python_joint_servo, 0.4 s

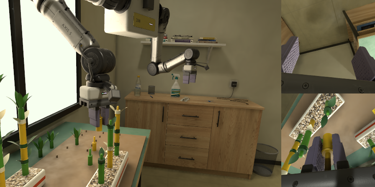R joints 45 79 -90 91 78 -46 26, 342 -558 255, 0 0 -100, -15 -99 0, 17. L joints -16 14 -3 132 14 -115 13, 274 263 309, 0 0 -100, 0 -100 0, 94. Torso joints 653. Base. Camera 758 -923 441, -58 79 -18, 80 60 4
right.servo_j([0.784, 1.379, -1.572, 1.592, 1.362, -0.801, 0.449])
right.gripper.move(0.017)
left.servo_j([-0.275, 0.249, -0.052, 2.312, 0.247, -2.005, 0.226])
left.gripper.move(0.094)
torso.move(0.653)
base.move(0.000, 0.000, 0.000)

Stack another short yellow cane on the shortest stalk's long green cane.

right.servo_j([0.774, 1.251, -1.624, 1.399, 1.421, -0.728, 0.425])
right.gripper.move(0.000)
left.servo_j([-0.274, 0.249, -0.051, 2.314, 0.249, -2.008, 0.226])
